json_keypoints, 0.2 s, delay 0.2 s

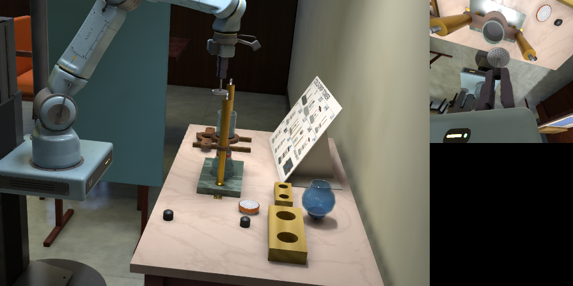R 561 -2 346, 0 0 -100, 51 -86 0, 11. Camera 671 -1547 702, -7 94 -35, 99 10 7
{"arm": {"points": [560.3, -1.4, 466.0, 552.8, 11.9, 346.0, 568.6, -15.0, 346.1]}}

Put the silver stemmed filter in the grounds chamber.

{"arm": {"points": [584.0, 23.3, 420.8, 580.0, 32.4, 300.8, 590.0, 15.1, 300.9]}}
